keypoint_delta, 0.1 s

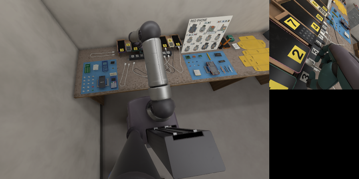R 101 725 677, 1 100 -1, 99 -1 13, 15, tips 17 26 107, 17 68 108, 7 43 71, -10 40 65, -21 39 58. Base. Camera 793, 0 93 36, 100 0 0

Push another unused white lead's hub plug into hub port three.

R500494498499501500499501500t500500499i500500500m499501503r500500501l500500501 B500500500
